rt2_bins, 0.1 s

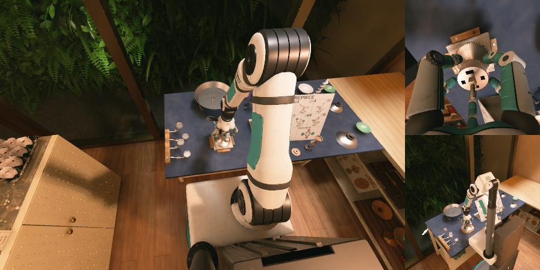R 488 -19 105, 0 0 -100, 32 -95 0, 74, tips 0 -45 147, 43 -13 147, 26 37 147, -26 37 147, -43 -14 147. Base. Camera 10 177 896, 52 -8 -85, -14 -99 0

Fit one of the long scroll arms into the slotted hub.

0 128 128 132 128 128 128 135 128 127 128 128 128 128 128 128 128 128 128 128 128 128 128 128 128 128
